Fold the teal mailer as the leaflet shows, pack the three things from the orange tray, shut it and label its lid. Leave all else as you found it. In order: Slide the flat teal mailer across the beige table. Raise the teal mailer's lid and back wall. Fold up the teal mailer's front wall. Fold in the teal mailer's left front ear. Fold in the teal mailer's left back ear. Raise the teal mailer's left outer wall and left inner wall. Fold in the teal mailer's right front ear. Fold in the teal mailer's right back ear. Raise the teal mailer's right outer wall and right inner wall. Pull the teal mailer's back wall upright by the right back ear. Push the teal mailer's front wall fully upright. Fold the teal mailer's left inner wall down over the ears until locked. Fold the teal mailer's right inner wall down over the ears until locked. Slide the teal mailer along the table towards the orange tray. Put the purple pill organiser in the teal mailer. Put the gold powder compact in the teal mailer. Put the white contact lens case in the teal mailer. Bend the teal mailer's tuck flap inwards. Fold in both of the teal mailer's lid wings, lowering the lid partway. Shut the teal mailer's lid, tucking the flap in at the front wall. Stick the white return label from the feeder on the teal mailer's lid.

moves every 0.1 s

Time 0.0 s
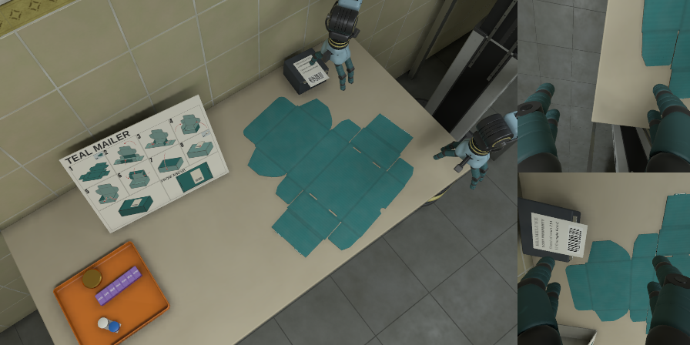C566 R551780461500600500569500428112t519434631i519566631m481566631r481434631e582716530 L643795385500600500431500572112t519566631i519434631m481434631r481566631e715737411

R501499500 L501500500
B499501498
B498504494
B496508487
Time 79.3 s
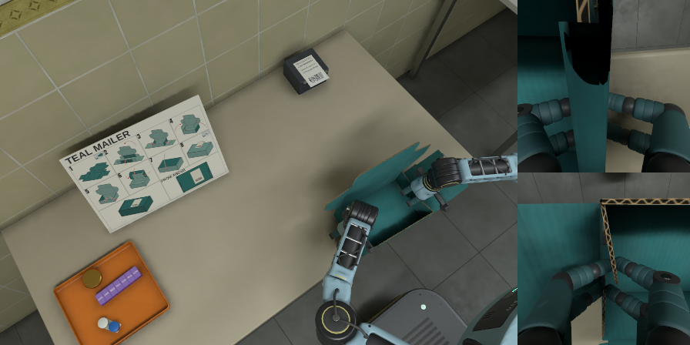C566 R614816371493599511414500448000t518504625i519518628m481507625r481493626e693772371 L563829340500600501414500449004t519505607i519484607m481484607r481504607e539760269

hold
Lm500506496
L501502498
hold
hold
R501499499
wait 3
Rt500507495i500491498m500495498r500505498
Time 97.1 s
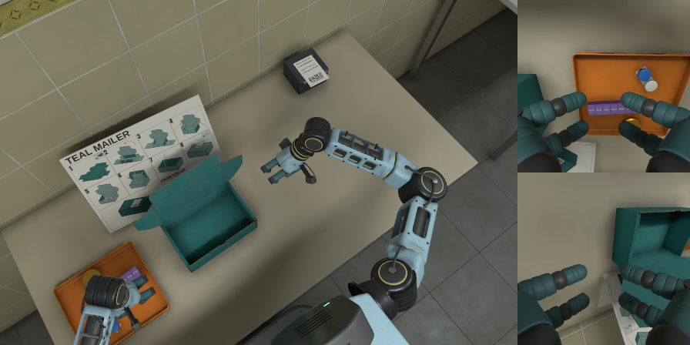C566 R506788375456589488429458443032t519476609i519524609m481524609r481476609e599757351 L411795286498600503419500441032t519524609i519475609m481476609r481524609e408745208

hold
hold
hold
L500500498
L499499498
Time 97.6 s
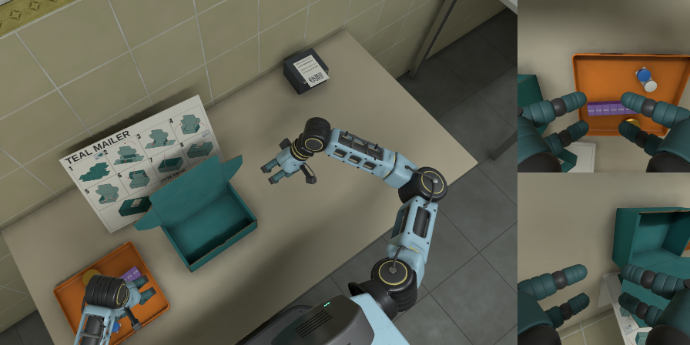C566 R507788375456589488429458443032t519476609i519524609m481524609r481476609e599757351 L411795285498600502419500441032t519524609i519475609m481476609r481524609e408745208

hold
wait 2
Rr500500501 L501500499
Rt500495507i500505507m500505507r500495507
Rt500483517i500518518m500518518r500482518
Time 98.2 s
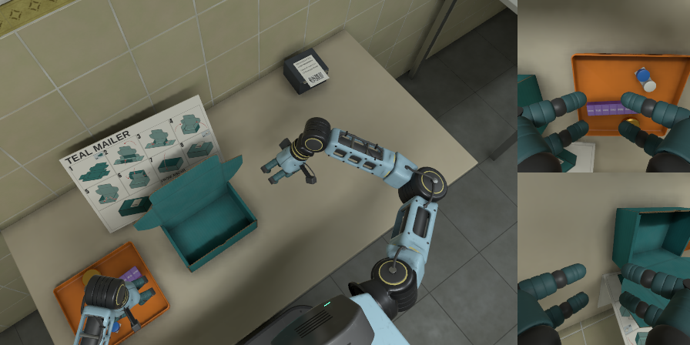C566 R507788375456589488429458443038t519473614i519527613m481527613r481473613e599757351 L411795285498600502419500441032t519524609i519475609m481476609r481524609e408745207

Rt500469520i500532521m500532521r500467521
Rt500467514i500532515m500532515r500468515
Ri500526506m500526506r500474506
Rt500490501
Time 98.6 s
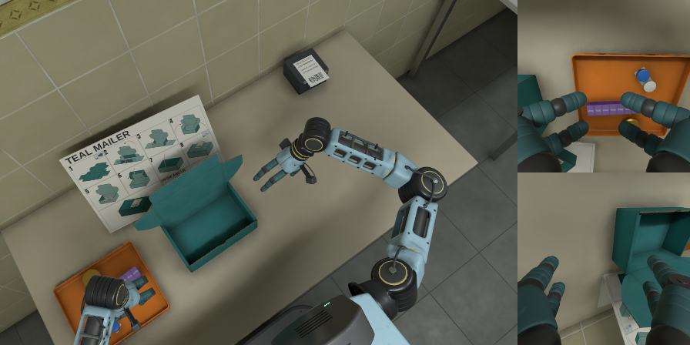C566 R507788375456589488429458443109t519437632i519562632m481563632r481438632e599757351 L411795285498600502419500441032t519524609i519475609m481476609r481524609e408745207

Rt500495499m500506499
hold
Lr500500501
Lt500505507i500496507m500495507r500505507
Lt500517518i500483518m500482518r500518518
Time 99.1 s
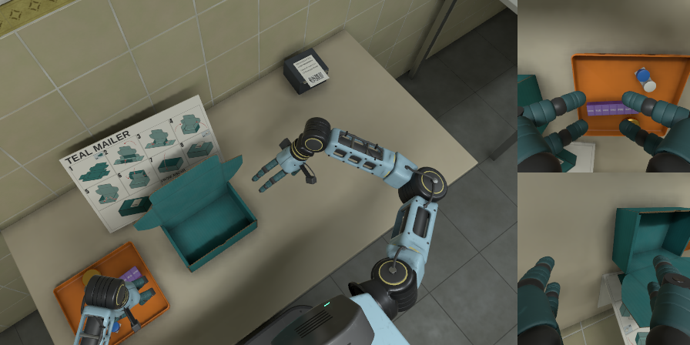C566 R507788375456589488429458443112t519434631i519566631m481566631r481434631e599757351 L411795285498600502419500441038t519528614i519473613m481473613r481527613e408745207

Lt500530521i500468521m500468521r500532521
Lt500533514i500468515m500468515r500532515
Lt500521505i500474506m500474506r500526506
Lt500511500m500486501r500514501
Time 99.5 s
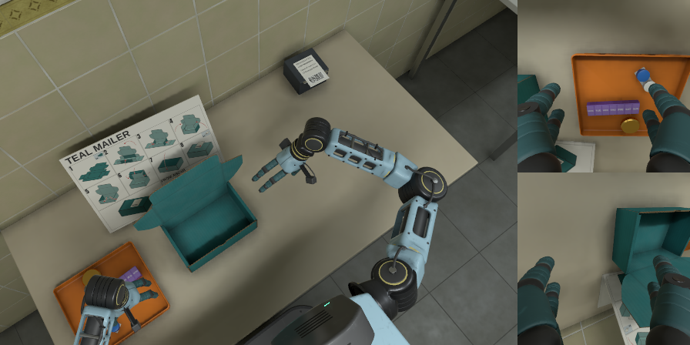C566 R507788375456589488429458443112t519434631i519566631m481566631r481434631e599757351 L411795285498600502419500441108t519562632i519438632m481437632r481563631e408745207

Lt500505500
Lt500503500
R500498500499502501500t500506500i500494499m500493500r500506499 L500500500500502500500t500495500i500506500m500506500r500494500
R496490504490510503500t500513500i500488499m500487500r500512499 L496502503500511501500t500488500i500512500m500512500r500488500
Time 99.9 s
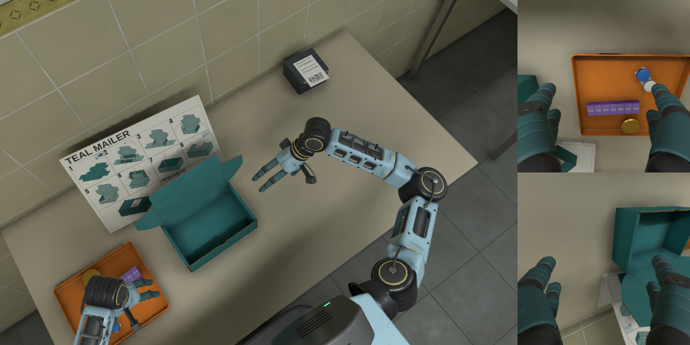C566 R506788375456589488428457445109t519438631i519563632m481562631r481437631e599757351 L411795285498600502418500443109t519562632i519437632m481437632r481563632e408745208

R492479510479519505500t500513500m500488500 L492505507500521502500
R488468516468530508500t500512500i500489500m500489500r500511500 L487508512499534502500t500490499i500510499m500510499r500490499
R485461519460537509500t500512500i500488500m500488500r500512500 L483511515499544503500t500490499i500510499m500510499r500490499
R481459518456540509500t500512500i500487500m500488500r500513500 L481512517499549503500t500489500i500511500m500511500r500489500e498502516
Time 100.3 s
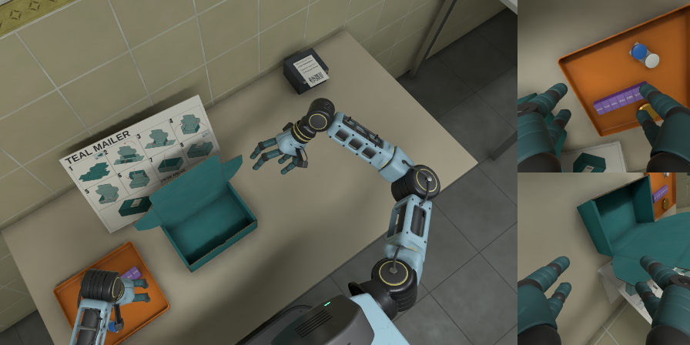C566 R502778379444579475421440487082t519452631i519551631m481549631r481449631e595757353 L407797289497600502403498475084t519550631i519449631m481449631r481551631e407746211

R477461515454539508500t500512500i500488500m500489500r500512500 L481512517500550504500t500498500i500504500m500504500r500496500e498500516
R469468508451534506500t500512500i500488500m500489500r500512500e479503506 L481511517500550504500t500493500i500512500m500512500r500488500
R461476502447529504500t500512500i500488500m500488500r500512500e472505507 L481511517499550504500t500498500i500503500m500503500r500497500
R455481498445526503500t500505500i500488500m500488500r500512500 L480511516499548504500t500492500i500511500m500511500r500489500
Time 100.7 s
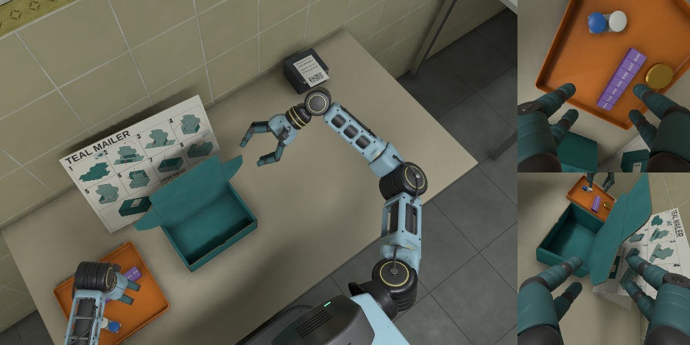C566 R491766383425555463434449556053t519468631i519536631m481536631r481464631e587758355 L400802296495600504407494537067t519542631i519459631m481459631r481541631e407746217

R454485496446524502500t500505500i500495500m500495500r500505500 L482511515499545504500t500500499i500499500m500499500r500501500
R464488496457519502500i500495500m500495500r500505500 L487508511500535503500t500501500
R476492496470513502500m500496499 L492505507501523502500
R489495497485507501500t500506499i500489498m500489498r500510498 L497502503501512501500
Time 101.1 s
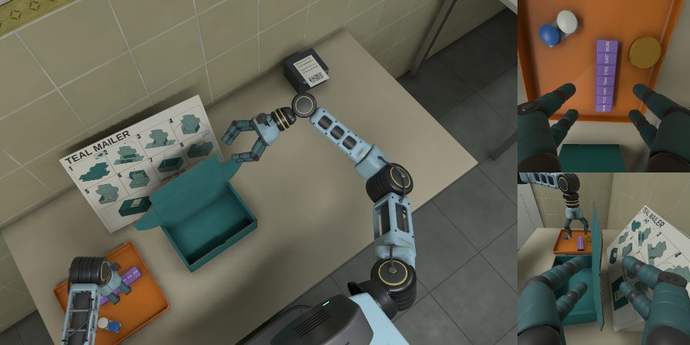C566 R477761382415530458454493588040t519473631i519529631m481528631r481471631e580761356 L394805300494600506435492576067t519542631i519459631m481459631r481541631e407747221

R496498498494503501500t500503499i500496499m500496499r500504499
Rt500499500i500500501m500501500r500501500
R500500499i500503501m500504501r500498501
Rt500498501r500498501
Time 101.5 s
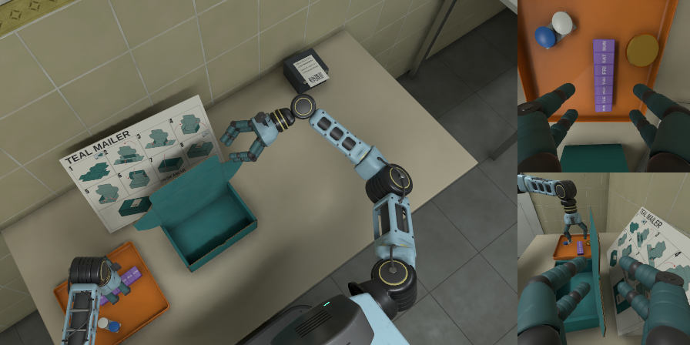C566 R476760382414529458455495589037t519473631i519526631m481525631r481474631e580762355 L394805301494600506437491577067t519542631i519458631m481458631r481542631e407747221

L500502499t500495500i500505500m500505500r500495500
L499515499
L497529499t500495500m500505500r500495500
L497536500t500495500i500505500m500505500r500495500
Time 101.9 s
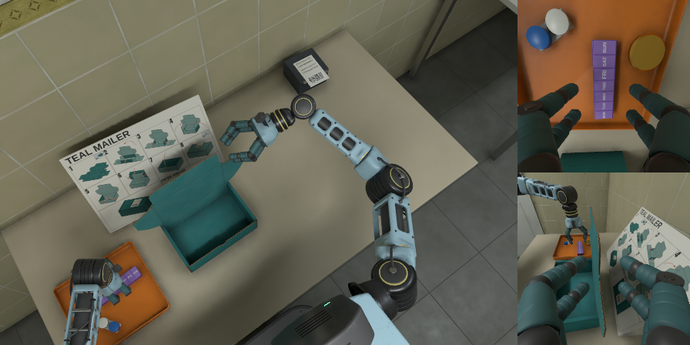C566 R476760382414529458455495589038t519473631i519527631m481527631r481473631e580762355 L393812301494600506437491577058t519537631i519463631m481463631r481537631e407749221

L497534500t500495500i500505500m500505500r500495500
L498529500t500495500i500505500m500505500r500495500
L500524500t500495500i500505500m500505500r500495500
L500514500t500495500i500505500m500505500r500495500
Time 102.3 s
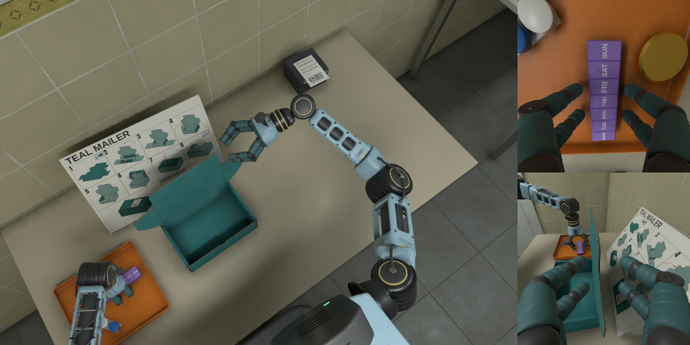C566 R476760382414529458455495589038t519473631i519527631m481527631r481473631e580762355 L392822301494600506437492577047t519531631i519468631m481468631r481532631e407753223

L501504500t500495500i500505500m500505500r500495500
Lt500495500i500505500m500505500r500495500
Lt500494500i500506500m500505500r500495500
Lt500494500i500506500m500506500r500494500
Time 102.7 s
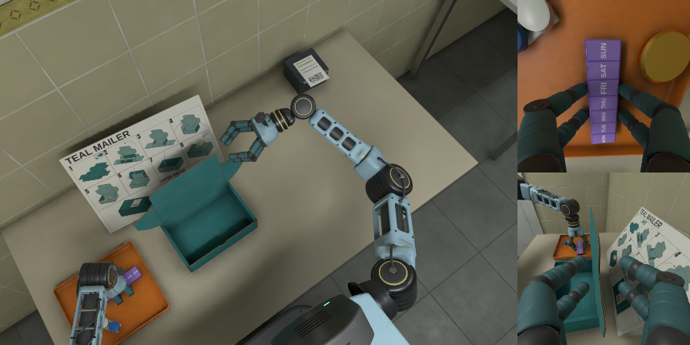C566 R476760382414529458455495589038t519473631i519527631m481527631r481473631e580762355 L392823301494600506437491577034t519524631i519474631m481474631r481526631e408753223

L500499499t500494500i500506500m500506500r500494500
Lt500500499i500501500m500501500r500498500
Lt500495498i500507498m500506498r500494498
Lt500492497i500513496m500512496r500489496
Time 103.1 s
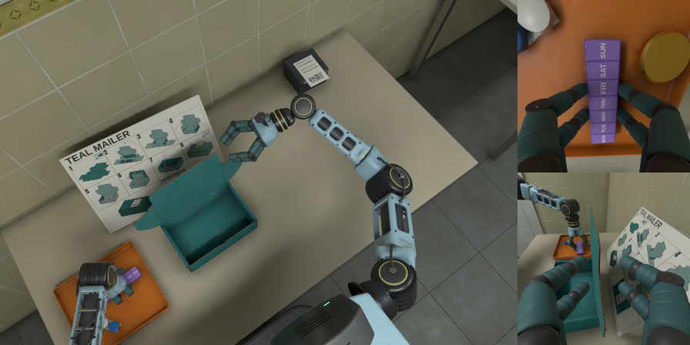C566 R476760382414529458455495589038t519473631i519527631m481527631r481473631e580762355 L392823301494600506437491577032t519523631i519475632m481475631r481524631e408753223

Lt500489497i500518495m500517495r500485495
Li500517495
L501496499
L501480498
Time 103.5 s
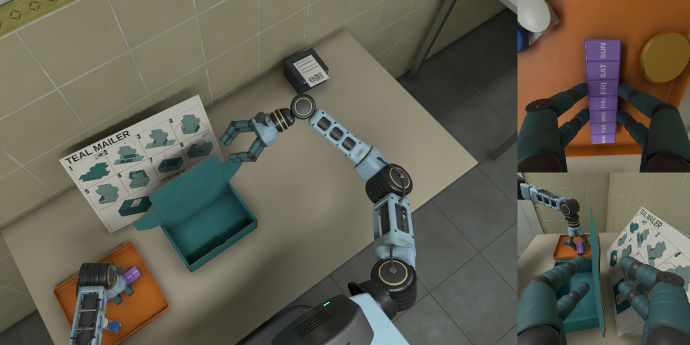C566 R476760382414529458455495589038t519473631i519527631m481527631r481473631e580762355 L392822301494600506437491577031t519523631i519476631m481476631r481523631e408753223

L502461497
L508449497
L519447499500501501500
L538459502502501502500e499486499
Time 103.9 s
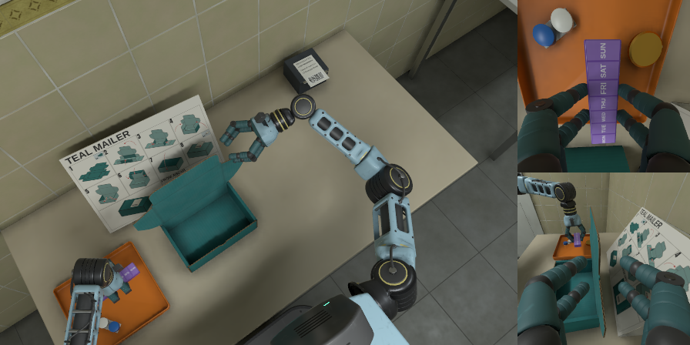C566 R476760382414529458455495589038t519473631i519527631m481527631r481473631e580762355 L396805301493599507437490577031t519523631i519476631m481476631r481523631e407749221

L556472507503502502500
L570481511504502503500
L575484516504502503500
L572488528505502503500
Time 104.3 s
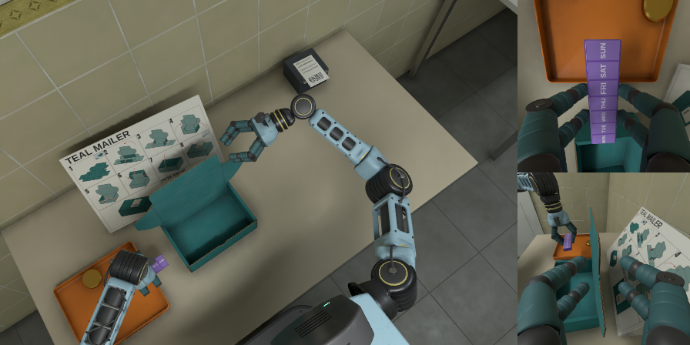C566 R476760382414529458455495589038t519473631i519527631m481527631r481473631e580762355 L419798306488599512439483578031t519523631i519476631m481476631r481523631e407746223

L566494541505502503500e509499555
L560498552505502503500e515499564
L557500556505502503500e522499567
L554499554505502503500e527500563
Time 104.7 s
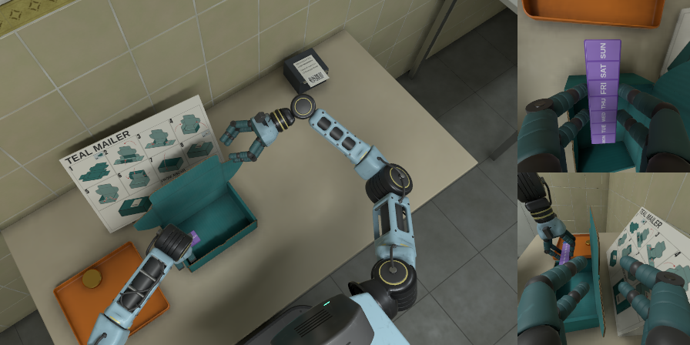C566 R476760382414529458455495589038t519473631i519527631m481527631r481473631e580762355 L438797322485597517442477578031t519523631i519476631m481476631r481523631e411746244

L550500550505502503500e529499555
L538510542505501502500
L524524534504501501500
L508541524
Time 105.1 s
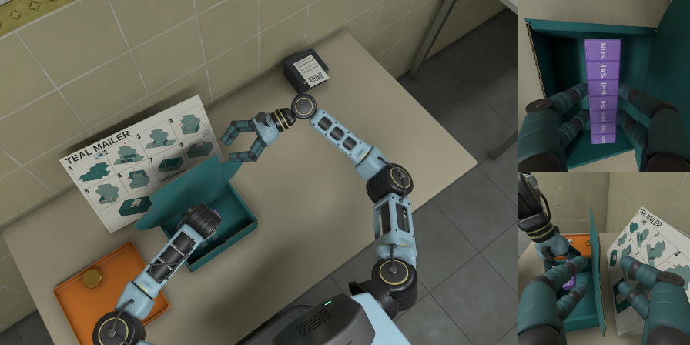C566 R476760382414529458455495589038t519473631i519527631m481527631r481473631e580762355 L452800339482596521444472578031t519523631i519476631m481476631r481523631e421747262

L496552516
L491548510
L492537506
L495525504
